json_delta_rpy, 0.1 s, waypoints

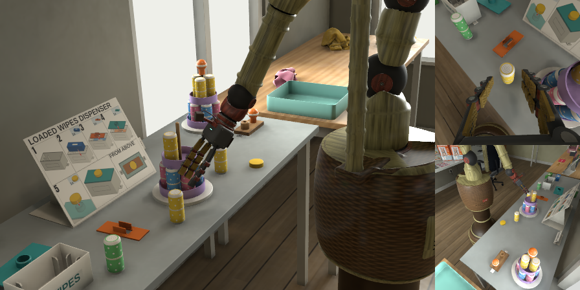R 416 376 144, 23 58 -79, 93 -38 -1, 62. Camera -828 1301 901, 71 -59 -39, -65 -75 -5

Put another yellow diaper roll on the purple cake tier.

{"arm": {"position": {"x": 12.1, "y": 33.4, "z": -41.7}, "rotation": {"roll": -0.1, "pitch": 0.1, "yaw": 0.0}, "grip": 0.27}}
